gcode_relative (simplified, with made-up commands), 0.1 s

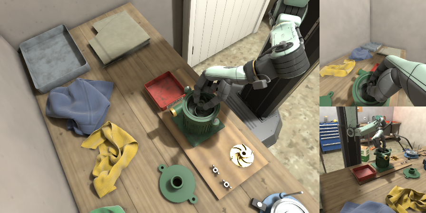R 502 107 169, 54 12 -83, 27 -96 4, 6, tips 19 39 148, 22 74 150, 8 54 75, -14 52 67. Camera 740 350 756, -16 -45 -88, -87 48 -8

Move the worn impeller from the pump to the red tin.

G91 G1 X-0.3 Y0.4 Z0.9 A-0.2 B0.0 C-1.8 S0.0
